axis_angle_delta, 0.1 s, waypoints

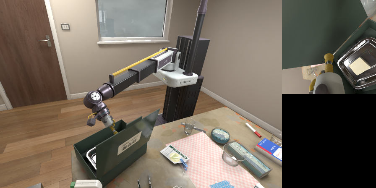R 710 597 944, -37 66 -66, 80 -13 -59, 40. Camera 827 1052 1420, -38 -78 -49, -91 41 5

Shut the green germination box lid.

position: -1.0 1.3 2.6; rotation: 0.68 0.62 -0.39 8.9
